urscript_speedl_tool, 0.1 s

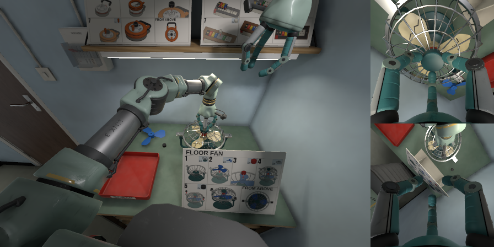R 195 109 373, -21 97 9, 95 18 27, 43, tips 0 -29 147, 26 15 146, -25 15 147. L 111 460 506, 0 100 0, -25 0 -97, 44, tips 0 30 147, 26 -15 146, -26 -15 146. Base. Head 13 41. Camera 1542, 0 66 75, 100 0 0

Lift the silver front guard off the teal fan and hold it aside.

speedl(in_tool([0.011, -0.004, -0.002, -0.01, 0.07, -0.10]), a=5) # right
rq_move(178) # right
set_thumb([0.000, 0.000, 0.000]) # right
set_index([0.000, 0.000, 0.000]) # right
set_middle([0.000, 0.000, 0.000]) # right
speedl(in_tool([0.000, 0.000, 0.000, 0.00, 0.00, 0.00]), a=5) # left
rq_move(176) # left
set_thumb([0.000, 0.000, 0.000]) # left
set_index([0.000, 0.000, 0.000]) # left
set_middle([0.000, 0.000, 0.000]) # left
set_base([0.000, 0.000, 0.00])
set_head([0.00, 0.00])
